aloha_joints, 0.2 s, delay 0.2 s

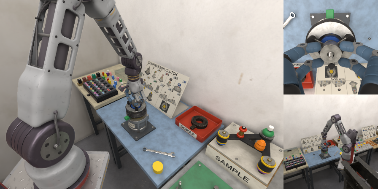R joints 27 27 122 1 31 -69, 657 -205 193, 0 1 -100, 75 66 1, 33, tips 18 -25 130, 18 24 131, -18 23 131, -18 -22 131. Torso joints 478. Base. Camera -16 -313 709, 82 9 -56, 7 -100 -6
[0.467, 0.479, 2.122, 0.014, 0.544, -1.202, 0.26, 0.018, -0.025, 0.130, 0.018, 0.024, 0.131, -0.018, 0.023, 0.131, -0.018, -0.022, 0.131, 0.478, 0.000, 0.000, 0.000]

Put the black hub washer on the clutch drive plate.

[0.467, 0.473, 2.121, 0.014, 0.551, -1.202, 0.28, 0.018, -0.026, 0.131, 0.018, 0.027, 0.131, -0.018, 0.026, 0.131, -0.018, -0.025, 0.131, 0.479, 0.000, 0.000, 0.000]
